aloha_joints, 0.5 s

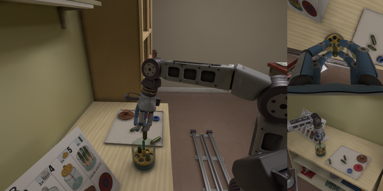R joints -17 -5 95 8 79 48, 716 162 215, 13 19 -97, 85 -53 1, 23, tips 18 -20 147, 18 19 147, -18 15 149, -18 -15 149. Torso joints 175. Base. Camera 271 539 626, 68 -60 -42, -67 -74 -3
[-0.303, -0.081, 1.657, 0.147, 1.381, 0.843, 0.18, 0.018, -0.020, 0.147, 0.018, 0.019, 0.147, -0.018, 0.015, 0.149, -0.018, -0.015, 0.149, 0.175, 0.000, 0.000, 0.000]

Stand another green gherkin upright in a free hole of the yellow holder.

[-0.373, -0.023, 1.736, 0.130, 1.226, 0.961, 0.18, 0.018, -0.019, 0.147, 0.018, 0.019, 0.147, -0.018, 0.010, 0.147, -0.018, -0.011, 0.147, 0.175, 0.000, 0.000, 0.000]
